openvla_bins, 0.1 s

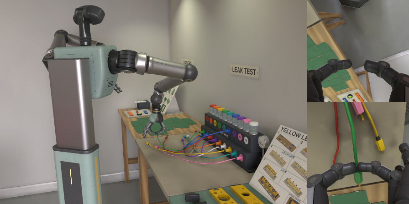R 17 213 1828, -1 98 18, -99 1 -13, 1, tips 0 -12 128, 23 78 145, 0 7 129, -23 78 145. L -331 -64 1962, 4 98 20, -96 -2 26, 20, tips 0 20 129, 23 -103 129, 0 -18 131, -23 -102 129. Base. Camera 628, -4 -98 -20

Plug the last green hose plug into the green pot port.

129 125 127 128 130 128 0 128 128 128 128 128 128 128 128 128 128 128 128 128 128 128 128 128 128 40 128 128 128 128 128 128 128 128 128 128 128 128 128 128 128
